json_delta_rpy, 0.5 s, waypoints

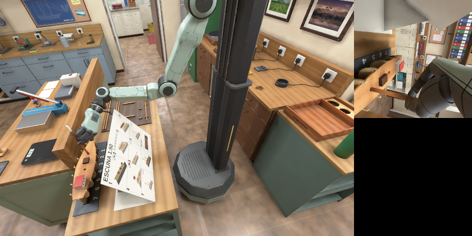R 747 107 200, 82 21 -53, -20 98 7, 0, tips 20 44 148, 22 67 150, 8 55 76, -14 52 68. Base. Camera 373 736 796, -15 -72 -68, -96 27 -7

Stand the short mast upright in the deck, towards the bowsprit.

{"arm": {"position": {"x": -0.2, "y": -0.6, "z": -13.1}, "rotation": {"roll": 0.0, "pitch": 0.1, "yaw": 0.0}, "thumb": {"thumb_x": 2.6, "thumb_y": 14.7, "thumb_z": -4.4}, "index": {"index_x": 2.8, "index_y": -15.3, "index_z": -5.2}, "middle": {"middle_x": 0.0, "middle_y": -0.4, "middle_z": 0.2}, "ring": {"ring_x": 0.0, "ring_y": 0.1, "ring_z": 0.0}}}
